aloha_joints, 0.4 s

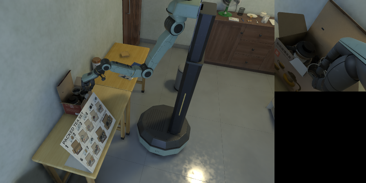R joints -37 22 95 -8 -73 10, 618 391 873, 13 6 -99, 89 43 14, 3, tips 20 40 149, 21 72 150, 8 52 89, -13 48 79. Torso joints 607. Base. Camera -54 1312 1881, 20 -70 -68, -95 -31 4
[-0.646, 0.389, 1.659, -0.147, -1.273, 0.183, 0.03, 0.020, 0.040, 0.149, 0.021, 0.072, 0.150, 0.008, 0.052, 0.089, -0.013, 0.048, 0.079, 0.607, 0.000, 0.000, 0.000]

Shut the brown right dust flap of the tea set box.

[-0.650, 0.356, 1.640, -0.158, -1.223, 0.202, 0.03, 0.020, 0.039, 0.148, 0.021, 0.072, 0.150, 0.008, 0.053, 0.089, -0.013, 0.049, 0.079, 0.607, 0.000, 0.000, 0.000]
